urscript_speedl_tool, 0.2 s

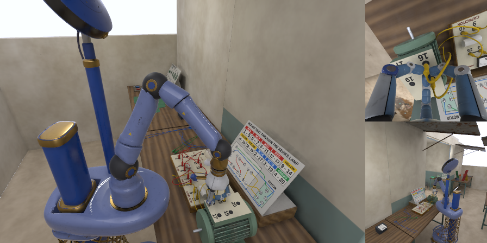R 135 688 590, -1 100 -1, 55 1 84, 6, tips 0 -13 133, 10 9 133, -6 4 130. Base. Camera 909, 0 48 88, 100 -1 0

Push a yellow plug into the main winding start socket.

speedl(in_tool([-0.002, 0.001, 0.001, 0.00, 0.00, 0.00]), a=5)
rq_move(255)
set_thumb([0.000, -0.005, 0.000])
set_index([0.005, 0.006, 0.005])
set_middle([0.000, 0.000, 0.000])
set_base([0.000, 0.000, 0.00])
